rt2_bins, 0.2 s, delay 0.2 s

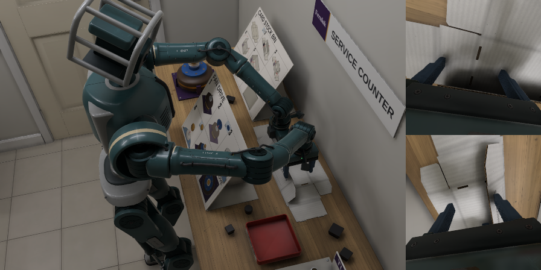R 562 -146 912, 3 -1 -100, -100 -3 -3, 81. L 543 13 875, 0 0 -100, 5 -100 0, 110. Base. Camera 103 -1014 2153, 10 67 -74, 98 -20 -5

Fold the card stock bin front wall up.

0 116 127 138 128 128 128 70 128 128 128 128 128 128 0 128 128 128
